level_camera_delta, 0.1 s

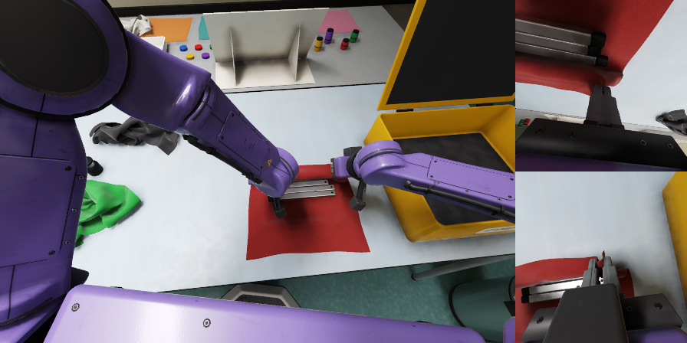R 227 539 358, -5 85 52, 100 1 9, 11. L 19 538 338, -5 85 52, -100 -1 -9, 2. Base. Head 6 57. Camera 614, 0 84 54, 100 0 0

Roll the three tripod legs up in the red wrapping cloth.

R505502487507500501494 L497502486507500501499 B500500500 E499499
